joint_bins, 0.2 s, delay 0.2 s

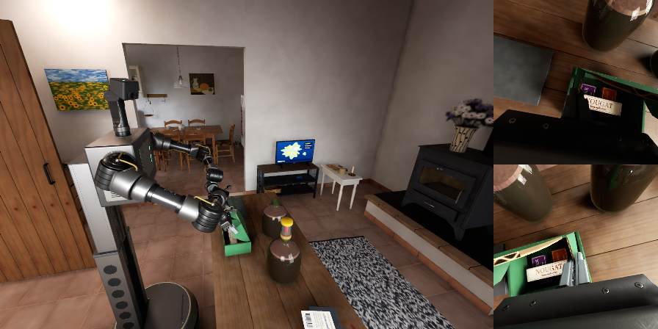R joints 64 21 -93 99 -70 -57 163, 545 -131 160, 53 -2 -85, -7 -100 -2, 2. L joints 70 12 -102 93 -65 -52 165, 552 75 160, 53 -1 -85, 0 -100 1, 2. Torso joints 908. Base. Camera 383 -1056 930, 22 90 -37, 97 -24 0

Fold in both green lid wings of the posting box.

140 121 83 130 184 110 119 0 131 125 97 131 174 109 114 0 127 128 128 128
